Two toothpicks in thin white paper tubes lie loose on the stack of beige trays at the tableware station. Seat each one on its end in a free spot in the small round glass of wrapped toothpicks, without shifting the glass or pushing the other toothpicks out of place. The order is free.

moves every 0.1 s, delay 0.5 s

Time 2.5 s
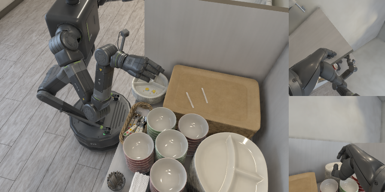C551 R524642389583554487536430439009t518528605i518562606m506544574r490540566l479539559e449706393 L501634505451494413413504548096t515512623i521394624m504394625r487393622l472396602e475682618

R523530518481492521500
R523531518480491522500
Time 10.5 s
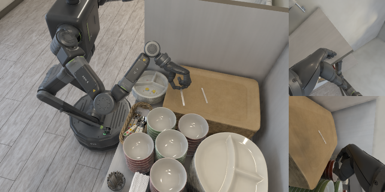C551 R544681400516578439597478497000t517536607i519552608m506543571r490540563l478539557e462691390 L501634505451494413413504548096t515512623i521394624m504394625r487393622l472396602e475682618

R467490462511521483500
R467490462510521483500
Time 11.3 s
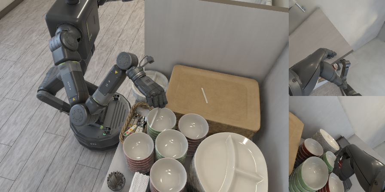C551 R517672369524586455559450436000t517536607i519552608m506543571r490540563l478539557e439695380 L501634505451494413413504548096t515512623i521394624m504394625r487393622l472396602e475682618

R469501461511522484500e493510506
R469503460511521483500e494510506
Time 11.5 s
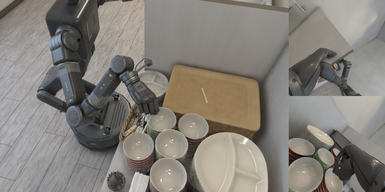C551 R510671361527586458542450424000t517536607i519552608m506543571r490540563l478539557e435698380 L501634505451494413413504548096t515512623i521394624m504394625r487393622l472396602e475682618

R469505461511521484500
R469509461511521484500
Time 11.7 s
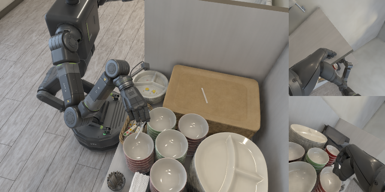C551 R504671353532586461525453416000t517536607i519552608m506543571r490540563l478539557e433700381 L501634505451494413413504548096t515512623i521394624m504394625r487393622l472396602e475682618

R470514461510521484500
R472521462510520484500
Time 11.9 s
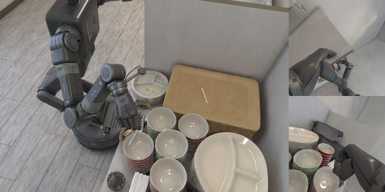C551 R498671345536585463506458409000t517536607i519552608m506543571r490540563l478539557e431702382 L501634505451494413413504548096t515512623i521394624m504394625r487393622l472396602e475682618

R476529468510519485500
R480534474509517487500e500516516
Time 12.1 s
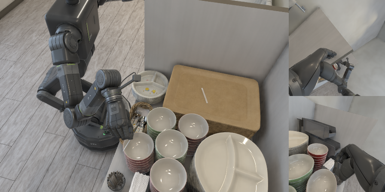C551 R492672337541584464488466407000t517536607i519552608m506543571r490540563l478539557e431705384 L501634505451494413413504548096t515512623i521394624m504394625r487393622l472396602e475682618

R487535484507514490500e499516516
R493531491505511492500e499514516
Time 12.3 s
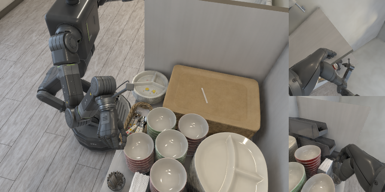C551 R486674329545582464471476407000t517536607i519552608m506543571r490540563l478539557e431707386 L501634505451494413413504548096t515512623i521394624m504394625r487393622l472396602e475682618

R498524497503507495500
R499514499501504497500
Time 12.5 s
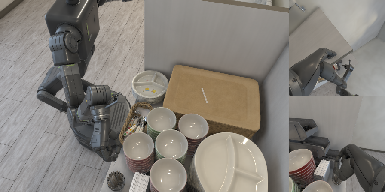C551 R481680321549579464457487411000t517536607i519552608m506543571r490540563l478539557e432710389 L501634505451494413413504548096t515512623i521394624m504394625r487393622l472396602e475682618

R500507501
hold
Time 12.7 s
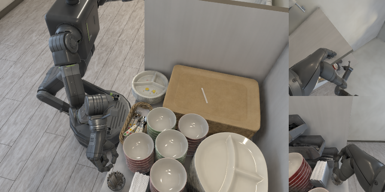C551 R478687317552577463447495415000t517536607i519552608m506543571r490540563l478539557e431713392 L501634505451494413413504548096t515512623i521394624m504394625r487393622l472396602e475682618

hold
hold
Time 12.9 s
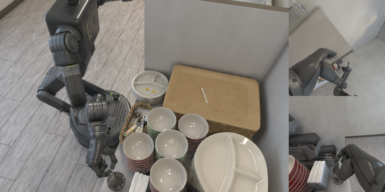C551 R477693316553576462442500418000t517536607i519552608m506543571r490540563l478539557e431715395 L501634505451494413413504548096t515512623i521394624m504394625r487393622l472396602e475681618

hold
hold
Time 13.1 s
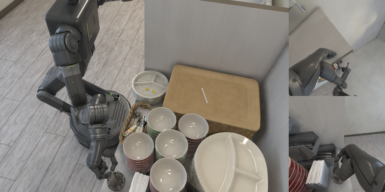C551 R477695316553575462441501419000t517536607i519552608m506543571r490540563l478539557e431716396 L501634505451494413413504548096t515512623i521394624m504394625r487393622l472396602e475682618

R501498501
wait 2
R500499501
hold
